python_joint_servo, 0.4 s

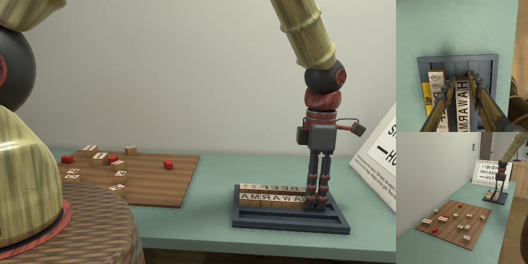R joints 64 33 30 78 0 40 -139, 313 -568 42, 0 1 -100, -97 26 1, 33. Torso joints 231. Base. Camera -392 -195 386, 96 -14 -25, -14 -99 0
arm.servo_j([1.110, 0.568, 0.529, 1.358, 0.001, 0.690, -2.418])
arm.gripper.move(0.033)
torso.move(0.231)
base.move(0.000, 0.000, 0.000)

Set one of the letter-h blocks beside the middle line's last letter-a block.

arm.servo_j([1.109, 0.570, 0.528, 1.356, 0.000, 0.692, -2.417])
arm.gripper.move(0.044)
